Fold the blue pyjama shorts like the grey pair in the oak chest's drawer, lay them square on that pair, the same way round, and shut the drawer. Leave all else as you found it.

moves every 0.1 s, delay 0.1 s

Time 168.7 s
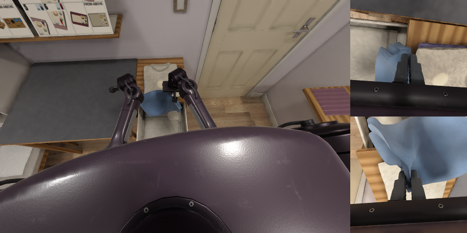C567 R491663357481595524402483488008e543619264 L438667354488596525492474596002e443617253

R501513501 L500513501
R501513501500501500500 L501513501
R500511500 L500512501
R500510500 L500511501
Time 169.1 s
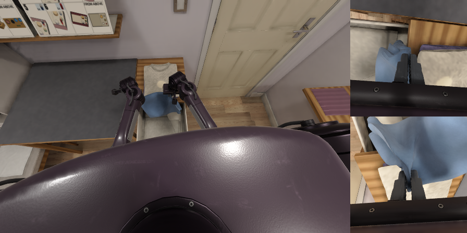C567 R491669358481595524402483489008e544619264 L438673354488596524493475597002e446617253

R500509500 L500509501501501500500
R500508500 L500508500
L500504499
R501500499
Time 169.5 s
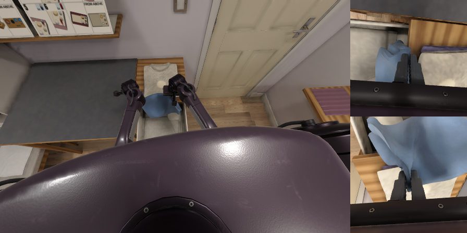C567 R491673359481595524402483489008e544619265 L438677355488596525494474596002e448616253

hold
hold
hold
hold
